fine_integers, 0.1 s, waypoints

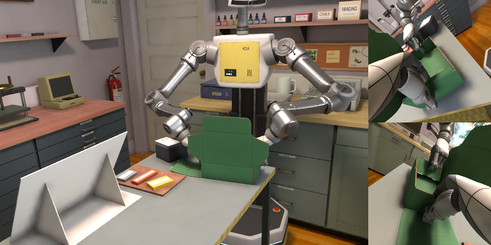R 586 -17 29, -4 29 -96, 27 92 27, 0, tips 19 45 122, 19 61 124, 7 49 68, -11 46 59. L 591 196 56, 1 -6 -100, -6 100 -6, 15, tips 16 -28 121, 18 -71 122, 7 -47 76, -11 -45 67. Base. Camera 1818 476 637, -86 -42 -30, -42 91 -5
58619,-1657,2943,-4055,-30016,-4366,0,1870,4454,12182,1886,6088,12424,658,4935,6795,-1071,4640,5940,59126,19618,5563,-896,31305,-926,1479,1607,-2797,12104,1797,-7092,12193,688,-4699,7591,-1101,-4452,6726,0,0,0

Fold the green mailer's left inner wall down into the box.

58413,-1592,1770,-4084,-29936,-4160,0,1963,5598,11765,2173,4712,11671,699,4885,6751,-1096,4714,6012,59178,20067,4966,-907,31393,-349,1032,1607,-3197,12104,1779,-6938,12196,688,-4702,7609,-1100,-4451,6737,-16,-47,-3
